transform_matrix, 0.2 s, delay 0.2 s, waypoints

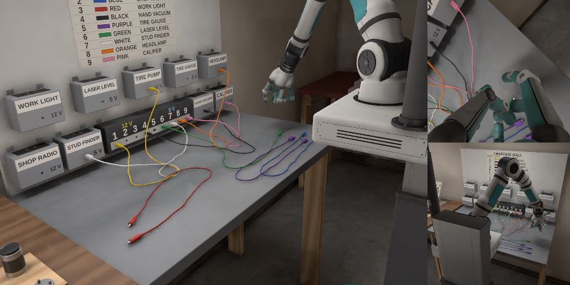R 563 -269 126, 45 -2 -89, -88 18 -45, 39, tips 0 28 99, 22 -7 146, 16 22 109, -16 22 108, -21 -7 147. Base. Camera -207 1043 526, 60 -71 -36, -78 -63 -5
matrix: -0.168 -0.877 0.450 0.563 -0.984 0.178 -0.022 -0.269 -0.060 -0.447 -0.893 0.126; gripper: 0.039; thumb: 0.000 0.028 0.099; index: 0.022 -0.007 0.146; middle: 0.016 0.022 0.109; ring: -0.016 0.022 0.108; little: -0.021 -0.007 0.147
base: 0.000 0.000 0.000

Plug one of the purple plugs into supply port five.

matrix: -0.167 -0.877 0.450 0.569 -0.984 0.175 -0.024 -0.269 -0.058 -0.447 -0.893 0.122; gripper: 0.038; thumb: 0.000 0.028 0.100; index: 0.022 -0.006 0.146; little: -0.022 -0.008 0.147
base: -0.016 0.005 0.000
